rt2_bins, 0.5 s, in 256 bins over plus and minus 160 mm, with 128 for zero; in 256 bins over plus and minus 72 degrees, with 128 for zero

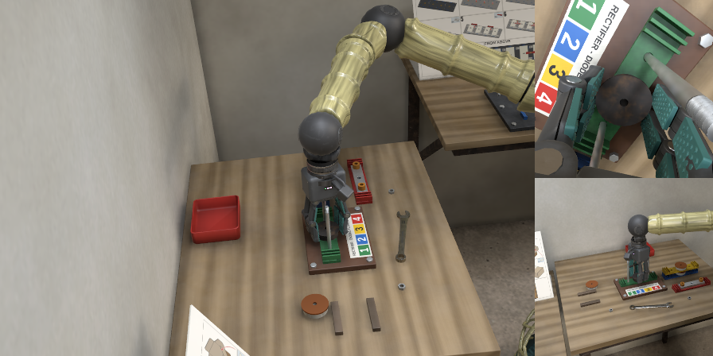R 751 -137 48, 1 0 -100, 100 4 1, 51. Camera 1057 947 951, -14 -82 -56, -96 24 -11

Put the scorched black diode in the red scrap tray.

0 128 128 148 128 128 128 160
